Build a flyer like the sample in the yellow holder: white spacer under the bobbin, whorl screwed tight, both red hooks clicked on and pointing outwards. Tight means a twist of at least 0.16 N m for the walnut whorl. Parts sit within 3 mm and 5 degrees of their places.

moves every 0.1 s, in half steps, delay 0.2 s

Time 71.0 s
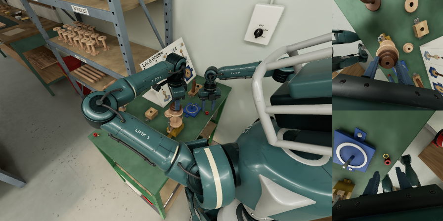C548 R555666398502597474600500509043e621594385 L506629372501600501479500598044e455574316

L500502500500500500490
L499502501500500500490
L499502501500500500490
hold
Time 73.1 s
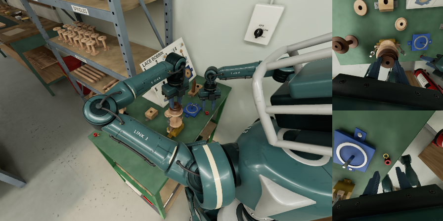C548 R555666398502597474600500509043e621594385 L506629371501600500587500549032e453579318

L500502503503620500500
L501502501503620500500e497512503
L501502501503620500500
L501502501501618501500
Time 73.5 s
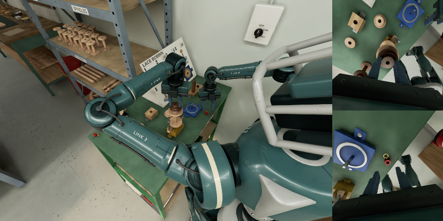C548 R555666398502597474600500509043e621594385 L506629371501600500593499463032e452582319

L501502501501618501500e499510504
L500502503500620500500
L500502503500620500500
L501502501503618500500e499510501
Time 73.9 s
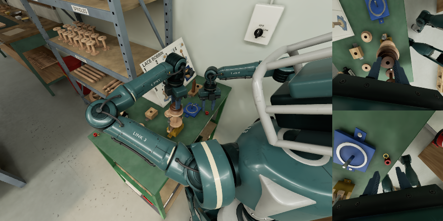C548 R555666398502597474600500509043e621594385 L506629371500600500531500405032e452584320

L501502501503618500500
L501502501503620500500
L500502500503620500500
L500502500503618500500e497510500
